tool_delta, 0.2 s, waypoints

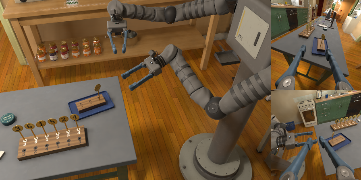R -90 639 949, 9 42 -90, -99 0 -10, 25. L -47 741 832, -85 34 -40, -42 0 91, 76. Camera 1693, -1 69 72, 100 2 0

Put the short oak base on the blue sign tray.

done
